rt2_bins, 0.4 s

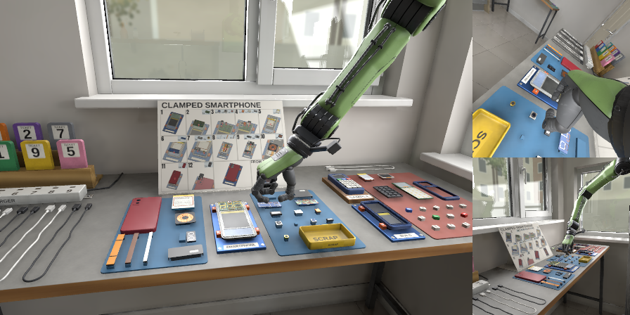R 190 -476 59, 0 0 -100, 100 0 0, 11, tips 17 28 106, 18 64 108, 6 44 74, -10 40 66. Base. Camera 383 94 375, -16 -93 -32, -99 17 2

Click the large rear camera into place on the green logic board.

0 118 138 120 128 128 128 234 128 130 128 128 128 128 128 128 128 128 128 128 128 128 128
